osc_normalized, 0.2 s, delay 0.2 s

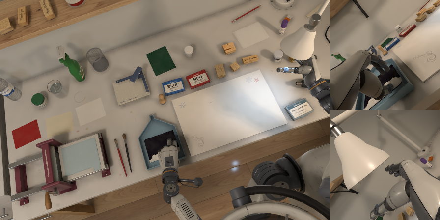R 449 -77 271, 67 74 9, 74 -67 3, 96, tips 15 -12 123, 21 106 124, 4 106 125, -13 107 122, -28 104 102. L 317 417 43, 45 -10 -89, -87 18 -46, 31, tips 15 -23 124, 23 -70 125, 6 -69 125, -10 -41 62, -22 -39 57. Camera 19 380 1171, 39 1 -92, -30 -94 -14

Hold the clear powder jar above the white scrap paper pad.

[0.000, 0.000, 0.000, 0.000, 0.000, 0.000, -1.00, 0.000, 0.000, 0.000, 0.000, 0.000, 0.000, 0.000, 0.000, 0.000, 0.000, 0.000, 0.000, 0.000, 0.000, 0.000, -0.011, -0.004, 0.114, 0.005, 0.021, 0.002, -0.16, 0.000, 0.063, 0.000, 0.000, -0.062, 0.000, 0.000, -0.060, 0.000, 0.000, 0.000, 0.000, 0.000, 0.001, 0.007]
